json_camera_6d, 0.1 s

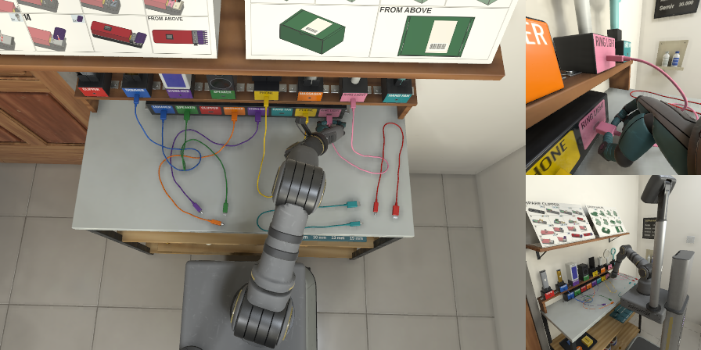R 197 -156 1215, -1 -49 87, 100 -5 -2, 7, tips 16 25 91, 15 50 92, 5 38 53. Base. Camera 1145, 0 -29 -96
{"arm": {"position": [0.197, -0.156, 1.215], "rotation": [-0.056, -0.869, -0.492, 0.998, -0.053, -0.020], "gripper": 0.007, "thumb": [0.016, 0.025, 0.091], "index": [0.015, 0.050, 0.092], "middle": [0.005, 0.038, 0.053]}, "base": [0.000, 0.000, 0.000]}

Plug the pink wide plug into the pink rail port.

{"arm": {"position": [0.199, -0.159, 1.217], "rotation": [-0.088, -0.864, -0.495, 0.993, -0.114, 0.022], "gripper": 0.000, "thumb": [0.018, 0.048, 0.076], "index": [0.021, 0.028, 0.074], "middle": [0.006, 0.038, 0.052]}, "base": [0.000, 0.000, 0.000]}
